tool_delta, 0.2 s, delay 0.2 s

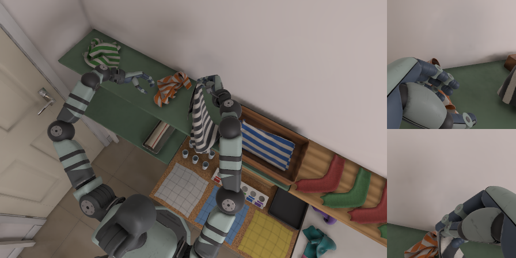R 65 676 512, -75 49 45, 51 -1 86, 0, tips 10 40 104, 18 39 104, 3 44 108, -11 38 102. L -153 842 590, 70 53 -49, -57 0 -82, 37, tips 13 -15 105, 17 -64 106, 4 -65 105, -11 -65 102. Base. Camera 1431, 5 91 42, 100 -6 0

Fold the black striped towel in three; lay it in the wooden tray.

R500499500500500500500t508531483i497482490m502486492 L510514533522498484501t500500500i500500500m500500500r500500500 B500500500
